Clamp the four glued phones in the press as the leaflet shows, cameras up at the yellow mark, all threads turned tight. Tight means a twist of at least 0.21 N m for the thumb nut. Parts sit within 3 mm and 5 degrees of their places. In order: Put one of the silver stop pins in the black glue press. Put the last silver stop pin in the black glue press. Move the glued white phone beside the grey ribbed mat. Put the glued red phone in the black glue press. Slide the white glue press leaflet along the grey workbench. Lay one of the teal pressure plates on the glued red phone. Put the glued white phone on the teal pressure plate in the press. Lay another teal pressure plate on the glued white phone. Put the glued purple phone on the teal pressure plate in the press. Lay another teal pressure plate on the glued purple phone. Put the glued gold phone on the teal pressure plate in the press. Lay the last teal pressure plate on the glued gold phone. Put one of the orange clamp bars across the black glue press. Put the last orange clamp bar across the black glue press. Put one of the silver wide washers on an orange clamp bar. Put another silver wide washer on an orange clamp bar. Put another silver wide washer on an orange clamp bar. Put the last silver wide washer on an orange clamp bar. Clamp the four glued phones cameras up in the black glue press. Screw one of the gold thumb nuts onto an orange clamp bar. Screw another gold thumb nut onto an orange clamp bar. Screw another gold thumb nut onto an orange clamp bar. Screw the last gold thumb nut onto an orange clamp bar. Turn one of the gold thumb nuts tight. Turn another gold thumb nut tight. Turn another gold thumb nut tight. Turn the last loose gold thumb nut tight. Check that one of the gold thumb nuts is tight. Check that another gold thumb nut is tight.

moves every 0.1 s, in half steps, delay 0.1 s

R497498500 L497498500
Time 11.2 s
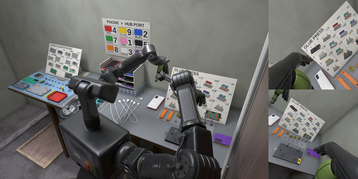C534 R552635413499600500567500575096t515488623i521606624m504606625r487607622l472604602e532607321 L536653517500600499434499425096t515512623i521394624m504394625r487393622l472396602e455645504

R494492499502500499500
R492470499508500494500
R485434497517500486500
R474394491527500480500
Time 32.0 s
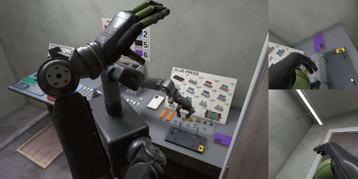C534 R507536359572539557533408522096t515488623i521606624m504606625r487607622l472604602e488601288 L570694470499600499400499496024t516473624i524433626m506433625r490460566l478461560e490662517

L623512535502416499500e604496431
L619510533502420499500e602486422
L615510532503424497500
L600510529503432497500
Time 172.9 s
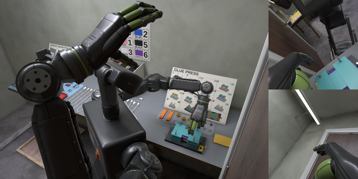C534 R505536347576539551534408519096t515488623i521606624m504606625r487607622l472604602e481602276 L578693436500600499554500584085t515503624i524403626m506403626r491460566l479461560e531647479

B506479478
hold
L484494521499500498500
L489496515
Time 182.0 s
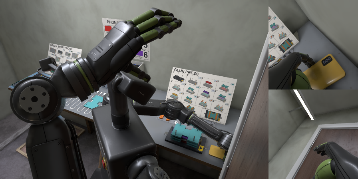C534 R508536338579539547536408517096t515488623i521606624m504606625r487607622l472604602e480601272 L614725424500600501452501412070t515495624i523411626m506411625r490460559l479460553e543664448

L500482503500500500500
L500478500t501476498i500510500r500499499l500499499
L498478501
L498486501
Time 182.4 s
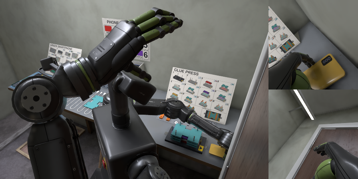C534 R509536338579540547536408517096t515488623i521606624m504606625r487607622l472604602e480601272 L615722424500600501452501412070t515495624i524410626m506410625r490459557l478459552e543662449

Lm500512499r500498499
hold
hold
L498474501
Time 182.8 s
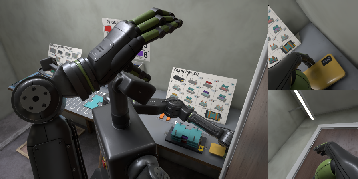C534 R509536338579540547536408517096t515488623i521606624m504606625r487607622l472604602e480601272 L615721424500600501452501412070t515495624i524410626m507410625r490457556l478458551e543662449

L498450501
L497426503
L491414505498500501500
L467414520e497446547
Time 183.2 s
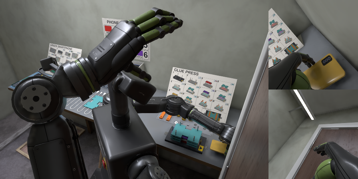C534 R509536338579540547536408517096t515488623i521606624m504606625r487607622l472604602e480601272 L614710424500600501452501412070t515495624i524410626m507410625r490457556l478458551e544656452

L440426537e486442574
L416444552e472448594
Re500502500 L403460558e460442599
L395468562e451422594
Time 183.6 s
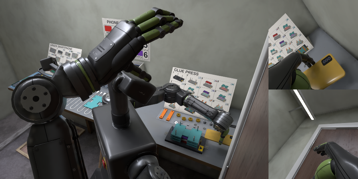C534 R509536338579539547536408517096t515488623i521606624m504606625r487607622l472604602e480601272 L601696432501600500452501412070t515495624i524410626m507410625r490457556l478458551e538644471

L394466563e440406587
L395468562500500503500e434410574
L397472560e428436570
L409496553e436476564
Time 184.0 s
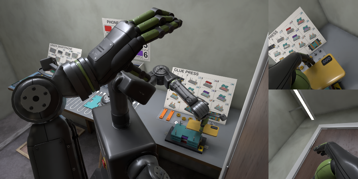C534 R508536338579539547536408517096t515488623i521606624m504606625r487607622l472604602e480601272 L579689445501600500451501413070t515495624i524410626m507410625r490457556l478458551e525626488

L428524542e451506551
L459538526e476518528
L488538510e496520508
L500524500e504512499
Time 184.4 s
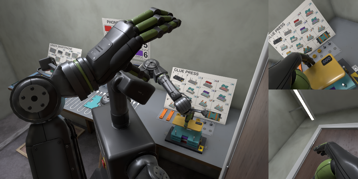C534 R508536339579539547535408517096t515488623i521606624m504606625r487607622l472604602e480601272 L566694452501600500451500413070t515495624i524410626m507410625r490457556l478458551e519629495

L502508499
hold
hold
L502504499501500502500
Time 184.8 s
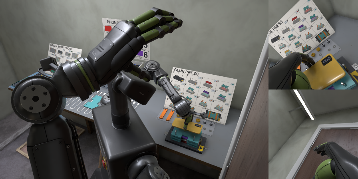C534 R508536338579539547536408517096t515488623i521606624m504606625r487607622l472604602e480601272 L566696452500600500452500412070t515495624i524410626m507410625r490457556l478458551e519630495

L505514496503500503500
L504524499503500503500
L503532500
L500538500
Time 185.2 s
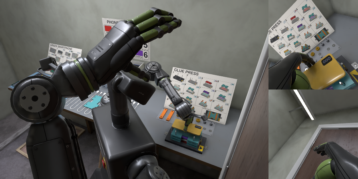C534 R508536338579539547536408517096t515488623i521606624m504606625r487607622l472604602e480601272 L567700452498600502452501412070t515495624i524410626m507410625r490457556l478458551e521633493

L498536501
L498528501
L500520500
L500510500
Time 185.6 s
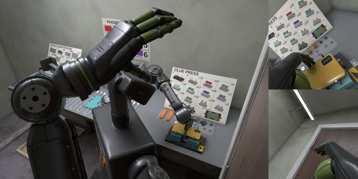C534 R508536338579539547536408517096t515488623i521606624m504606625r487607622l472604602e480601272 L567707452498600502452501412070t515495624i524410626m507410625r490457556l478458551e522637493

hold
hold
L500500503t501482499i499508500m499509499
Lt500494500i500503500m500503500
Lt500501500i500499500m500499500
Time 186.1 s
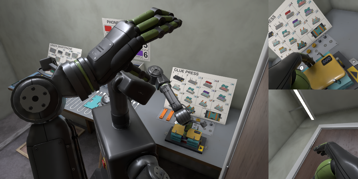C534 R508536338579539547536408517096t515488623i521606624m504606625r487607622l472604602e480601272 L567709452498600502452501412070t515495624i524410626m506410625r490457556l478458551e522637493

L500494500t500503500i500497500m500497500
L500480500t500505500i500495500m500495500e500482497
L500462500t500510500i500491500m500491500r500502504l501502502
L498446501t500508500i500495500m500494500r500501504l500501503
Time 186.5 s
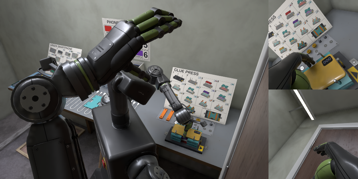C534 R508536338579539547536408517096t515488623i521606624m504606625r487607622l472604602e480601272 L567706452499600502452501412079t515499624i524406626m507406625r490457556l478458551e522634493

L498438501499500498500t500504500m500497500r500502507l501502506
L498444501497500497500
L500460503t500499500r499500504l500500503
L501478502497500500500r500500502l500500502
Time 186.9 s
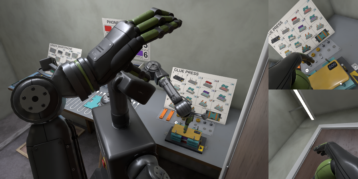C534 R508536338579539547536408517096t515488623i521606624m504606625r487607622l472604602e480601272 L567694452500600501452501412089t515506624i524402626m507401626r490459563l479461557e519629494

Lr500500502l500500502
hold
hold
Lr500501501
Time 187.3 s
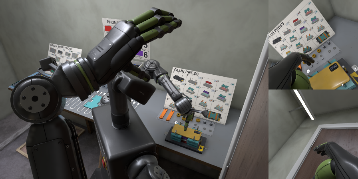C534 R508536338579539547536408517096t515488623i521606624m504606625r487607622l472604602e480601272 L567692452500600500452500412088t515505624i524402626m507401626r490460566l479461559e519628495

hold
L500502500
hold
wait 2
B500503505
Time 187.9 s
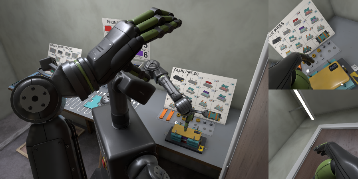C534 R508536338579539547536408517096t515488623i521606624m504606625r487607622l472604602e480601272 L567693451500600500452500412088t515505624i524402626m507401626r490460566l479461559e519629494

B498513519
B496524536
B495530545
B496528541
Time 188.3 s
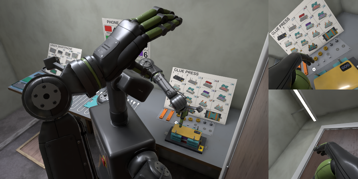C534 R508536348574539554534408520096t515488623i521606624m504606625r487607622l472604602e485601280 L556693466500600500460500408088t515505624i524402626m507401626r490460566l479461559e504629506

B497518526
hold
hold
L510496484
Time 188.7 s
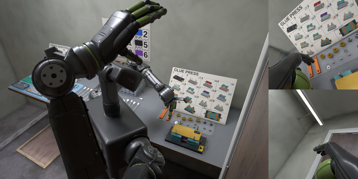C534 R506536355572539557533408522096t515488623i521606624m504606625r487607622l472604602e488602284 L549693475500600500464500407088t515505624i524402626m507401626r490460566l479461559e497628510

hold
hold
hold
hold
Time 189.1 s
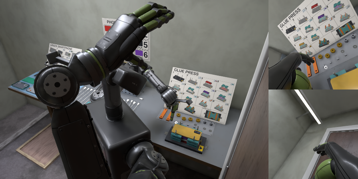C534 R507536354572539557533408522096t515488623i521606624m504606625r487607622l472604602e488601284 L550693474500600500464500407088t515505624i524402626m507401626r490460566l479461559e496629510

hold
hold
hold
L497478503t500494500i500510500m500510500
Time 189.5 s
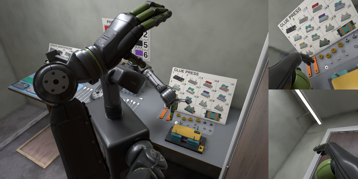C534 R507536354572539557533408522096t515488623i521606624m504606625r487607622l472604602e488601284 L550693474500600500464500407088t515505624i524402626m507401626r490460566l479461559e496629510

L489458512500504500500
L463464536500516500500t500494500i500504500m500504500
L435484562500526500500t500495500i500502500m500503500
L418504579500532500500t500496501
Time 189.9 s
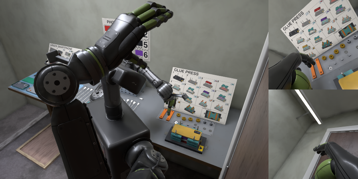C534 R507536354572539558533408522096t515488623i521606624m504606625r487607622l472604602e488601284 L542686481500600500454500411074t515498624i524410626m507409626r490460566l479461559e483626517

L412516584500536500500t500490501i499506500m500506499r500499498l500500498e327528548
L412522584498538501500t500496500i499500500m500501500r500499500l500501500e312538527
L412522584498536501500t501489499i500503500m500504499r500499498l500500499e300550503
L410522583500536500500t500503499i500498499m500498500r500500501l500500501
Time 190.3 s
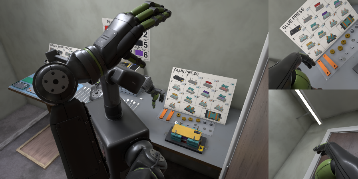C534 R506536354572539558533408522096t515488623i521606624m504606625r487607622l472604602e488601284 L523691499500600499432499427062t515490625i523413626m507413625r490459565l478461559e443635524

L409522579500538500500
L405524577501538502500i500498500
L403524574502538499500
L399524569502538499500e377548402
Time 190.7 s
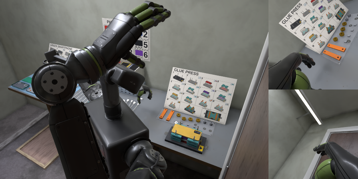C534 R506536354572539558533408522096t515488623i521606624m504606625r487607622l472604602e488601284 L503696516500600500414500449067t515494624i523412625m507412625r490460566l478461559e406648509

L398524565501538502500t500501500e407536411
L397524560501538502500e430528420
L395524559500538500500e448522431
L393524556502538499500e464522444
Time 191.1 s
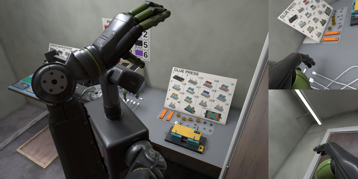C534 R506536354572539557533408522096t515488623i521606624m504606625r487607622l472604602e488601284 L480701529500600499403500474068t515495624i523412626m507412625r490459566l478461559e390654492

L390526550503538500500e477524457
L389526546501540502500e487522472
L391524544501540502500e495512488
L391524541501538502500e502510499
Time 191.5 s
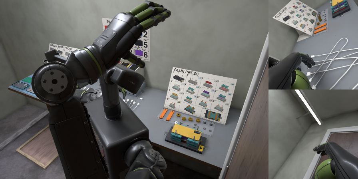C534 R506536354572539557533408522096t515488623i521606624m504606625r487607622l472604602e488601284 L455707540501600500400501502068t515495624i523412626m507412625r490459566l478461559e386659485

L388524541501538502500e508508509
L387526540501538502500
L387524537500538503500
L396522532500536503500
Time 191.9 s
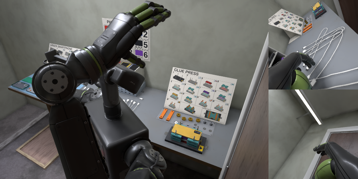C534 R506536354572539557533408522096t515488623i521606624m504606625r487607622l472604602e488601284 L430713548502600500404502529068t515495624i523412626m507412625r490459566l478461559e388659489

L408520527500532503500
L430514522500524503500
L453508516501516504500
L478502508501510504500
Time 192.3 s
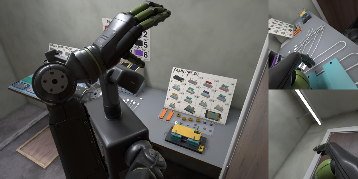C534 R506536354572539557533408522096t515488623i521606624m504606625r487607622l472604602e488601284 L414716553503600499411503545068t515495624i523412626m507412625r490459566l478461559e394657496

hold
hold
hold
hold
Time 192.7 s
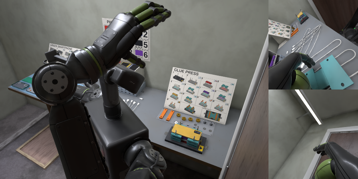C534 R506536354572539557533408522096t515488623i521606624m504606625r487607622l472604602e488601284 L413716553502600499412502547068t515495624i523412626m507412625r490459566l478461559e394657497

hold
L506498501
hold
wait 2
L502514496
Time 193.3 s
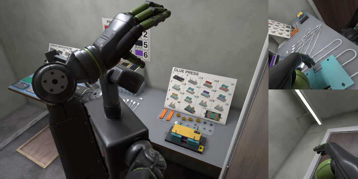C534 R506536354572539557533408522096t515488623i521606624m504606625r487607622l472604602e488601284 L413716553501600499412501547068t515495624i523412626m507412625r490459566l478461559e394657497

L499532493500502500500
L501540494
L502534499
L503518500
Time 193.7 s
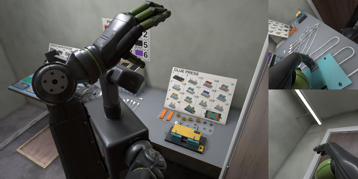C534 R506536354572539557533408522096t515488623i521606624m504606625r487607622l472604602e488601284 L413723552501600499412502548068t515495624i523412626m507412625r490459566l478461559e395659498

L503504500
hold
hold
L502500499
L502502499
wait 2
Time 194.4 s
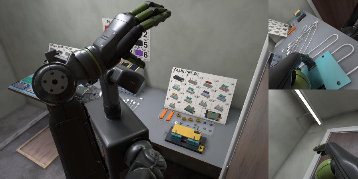C534 R506536354572539557533408522096t515488623i521606624m504606625r487607622l472604602e488601284 L413725553501600500412501548068t515495624i523412626m507412625r490459566l478461559e396659498

hold
Lt500494500i500504500m500505500
hold
Lt500493500i500504500
Li500504500m500505500
